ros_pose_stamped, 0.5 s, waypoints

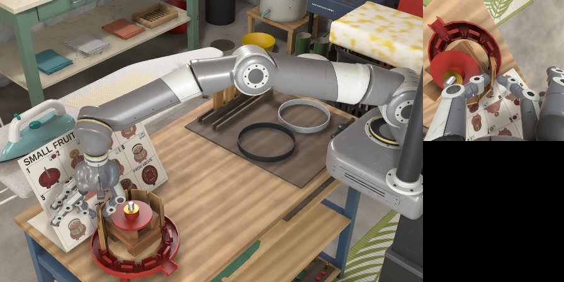R 550 605 185, 5 7 -100, 57 82 8, 14, tips 0 -19 176, 30 113 166, 0 18 178, -30 115 165. Base. Camera -435 1197 1266, 55 -57 -61, -72 -69 0
pose: {position: {x: 0.5498, y: 0.6050, z: 0.1854}, orientation: {x: 0.298, y: 0.954, z: 0.038, w: 0.013}}
gripper: {position: 0.0137}
thumb: {thumb_x: 0.0000, thumb_y: -0.0194, thumb_z: 0.1758}
index: {index_x: 0.0303, index_y: 0.1129, index_z: 0.1662}
middle: {middle_x: 0.0000, middle_y: 0.0175, middle_z: 0.1777}
ring: {ring_x: -0.0303, ring_y: 0.1146, ring_z: 0.1651}
base: {forward: 0.0000, left: 0.0000, turn_left: 0.000}

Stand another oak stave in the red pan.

pose: {position: {x: 0.5624, y: 0.5696, z: 0.2652}, orientation: {x: 0.387, y: 0.921, z: 0.032, w: 0.019}}
gripper: {position: 0.0235}
thumb: {thumb_x: 0.0000, thumb_y: -0.0245, thumb_z: 0.1758}
index: {index_x: 0.0303, index_y: 0.1239, index_z: 0.1572}
middle: {middle_x: 0.0000, middle_y: 0.0225, middle_z: 0.1777}
ring: {ring_x: -0.0303, ring_y: 0.1245, ring_z: 0.1571}
